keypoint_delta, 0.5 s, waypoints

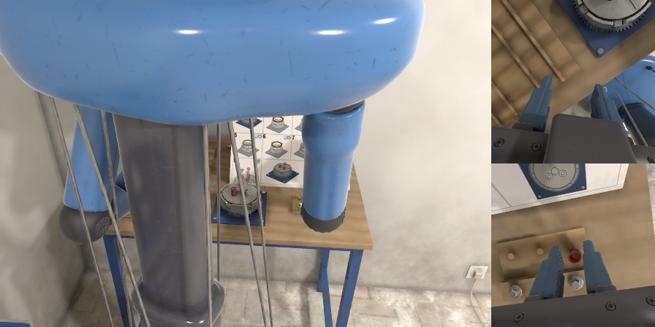R 284 867 1135, 3 93 36, 100 0 -8, 27. L -158 776 1029, 14 94 31, 61 17 -77, 50. Base. Camera 920, 1 56 83, 100 -1 0

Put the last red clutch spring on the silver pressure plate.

R500517500528500498475500502 L500500500 B500500500
